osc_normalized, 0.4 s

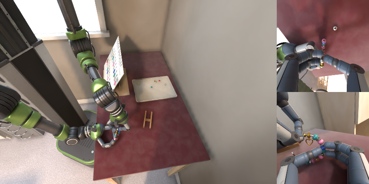R 443 -112 34, 100 -1 -7, -2 -99 -17, 5, tips 0 -10 128, 12 11 130, -12 12 131. L 439 -68 69, -7 -15 -99, 100 5 -8, 2, tips 0 10 129, 12 -7 130, -12 -11 131. Base. Camera 625 -303 732, -20 61 -77, 94 35 2

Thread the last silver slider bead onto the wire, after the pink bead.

[0.000, 0.000, 0.000, 0.000, 0.000, 0.000, 1.00, 0.000, 0.000, 0.000, 0.000, -0.006, -0.003, 0.000, -0.003, -0.007, -0.001, -0.002, 0.000, 0.028, -0.004, -0.011, 0.99, 0.000, 0.000, 0.000, 0.000, 0.000, 0.000, 0.000, 0.000, 0.000, 0.000, 0.000, 0.000]
